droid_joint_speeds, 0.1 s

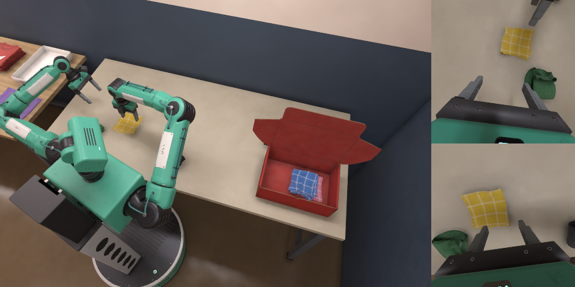R joints 119 -12 -101 86 121 -77 76, 417 219 925, -1 0 -100, 26 -97 0, 68. L joints 110 96 -91 113 121 -91 -53, 415 466 948, 12 -49 -87, -96 -26 1, 90. Torso joints 462. Base. Camera -82 -613 2019, 46 28 -84, 53 -85 1

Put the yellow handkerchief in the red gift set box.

[-0.04, -0.27, 0.01, -0.30, 0.01, -0.03, -0.01, 0.38, 0.00, 0.00, 0.00, 0.01, 0.00, 0.01, 0.01, 0.18, 0.003, 0.000, 0.000, 0.00]
